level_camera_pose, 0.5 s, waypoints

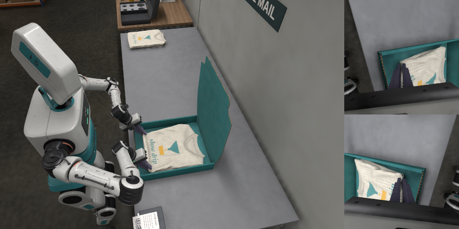R -124 1145 623, 45 89 10, -87 46 -18, 7. L -171 1144 861, 46 88 10, 86 -47 17, 7. Base. Camera 1181, 1 75 67, 100 -1 0
R469786406545589510413546482007 L457786465546588510586453517007 B500500500

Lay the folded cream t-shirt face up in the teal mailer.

R469786406546588510414547482016 L457786465547588510586452517016
